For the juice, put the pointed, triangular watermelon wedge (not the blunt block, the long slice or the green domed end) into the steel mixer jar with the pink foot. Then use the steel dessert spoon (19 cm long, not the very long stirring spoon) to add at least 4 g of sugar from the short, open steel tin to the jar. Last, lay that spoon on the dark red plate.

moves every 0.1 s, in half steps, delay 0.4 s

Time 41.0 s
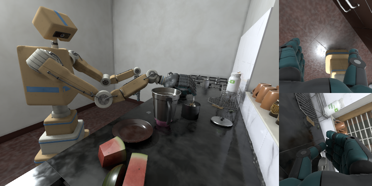C518 R585557443594528482517412455000t500489679i543513683m514513683r486513683l457513683e449567423 L498611566500600500521500402157t500597680i543407683m514407683r486407683l457407683e417569559

R498484517470506493500
R498484512473504492500
R497484505477504492500
R496488503484502496500
R496492500492500498500
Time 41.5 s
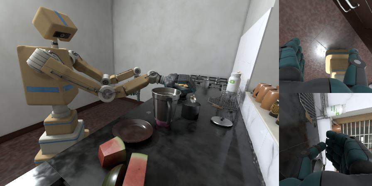C518 R587555449594520471514403479000t500489679i543513683m514513683r486512683l457513683e450562433 L497611566500600500521500402157t500597680i543407683m514407683r486407683l457407683e417569559

hold
hold
hold
hold
hold
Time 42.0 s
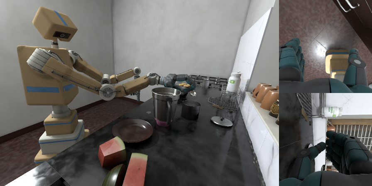C518 R587553450594510466509401495000t500489679i543513683m514513683r486512683l457512683e450560437 L497611566500600500521500402157t500597680i543407683m514407683r486407683l457407683e417569559

R486472483498508499500
R475448470497516501500
R468434462497522501500
R465434456496526503500
R461440451496528503500
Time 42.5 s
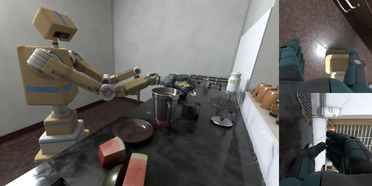C518 R587553450593510466509401494000t500489679i543512683m514513683r486512683l457512683e450561437 L497611566500600500521500402157t500597680i543407683m514407683r486407683l457407683e417569559

R458448447496530503500
R455464441496534503500
R454474438495536502500
R452492437495538502500
R451502439496538500500
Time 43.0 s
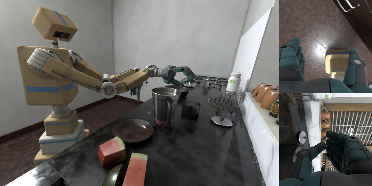C518 R578538438584510446509401496000t500489679i543512683m514513683r486512683l457512683e452557438 L497611566500600500521500402157t500597680i543407683m514407683r486407683l457407683e417569559

R456504444500532496500
R463498455506526489500
R470488467512518479500
R477476480515510469500
R483470489519504462500
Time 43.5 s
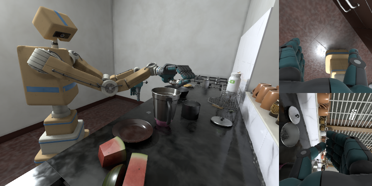C518 R566535422562508422509400496000t500489679i543512683m514513683r486512683l457512683e453554438 L498611566500600500521500402157t500597680i543407683m514407683r486407683l457407683e417569559

R486468492520502461500
R482468490520500461500
R478468490520500461500
R473468487519500462500
R468468484519500462500
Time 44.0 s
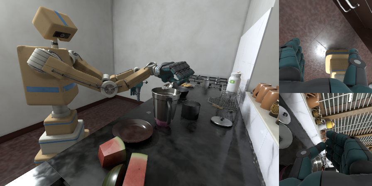C518 R561531415555505417482403482000t500489679i543512683m514513683r486512683l457512683e453555436 L497611566500600500521500402157t500597680i543407683m514407683r486407683l457407683e417569559

R466470483519500462500
R466470483518502464500
R464472482518502464500
R466472483518502464500
R468474483516500468500
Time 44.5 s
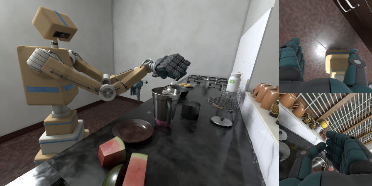C518 R555524412556501417452419466000t500489679i543512683m514513683r486512683l457512683e451560433 L497611566500600500521500402157t500597680i543407683m514407683r486407683l457407683e417569559

R474476486513500473500
R481484489510502482500t500511496m500490496l500490496
R487486495507502488500
R492490498
hold
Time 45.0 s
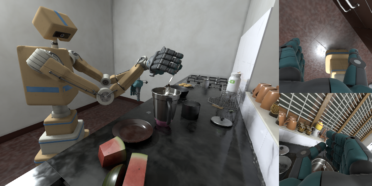C518 R546516408556496417428449453000t500489679i543513683m514513683r486512683l457512683e449565430 L497611566500600500521500402157t500597680i543407683m514407683r486407683l457407683e417569559

hold
R498492499
R499466502
R503440504499496502500
R513436514498486504500
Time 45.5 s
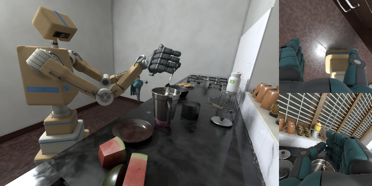C518 R544514407555496417424457452000t500488680i543512683m514512683r486512683l457512683e449565429 L498611566500600500521500402157t500597680i543407683m514407683r486407683l457407683e417569559

R528446524496476507500
R548468538496464511500
R562484548494454515500
R570500555493446517500
R572512556493444517500
